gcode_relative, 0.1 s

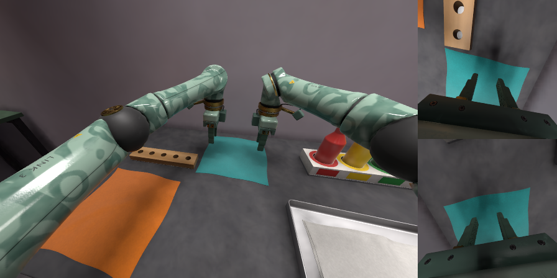R 674 -87 927, -1 0 -100, -100 3 1, 43. L 680 93 929, 0 1 -100, 100 -4 0, 42. Base. Camera 226 17 1234, 81 16 -57, 20 -98 0

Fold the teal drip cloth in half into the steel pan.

T1 G91 G1 X0.3 Y0.1 Z-6.6 A0.0 B-0.2 C-0.2 S42.9
T2 G91 G1 X0.4 Y0.1 Z-7.4
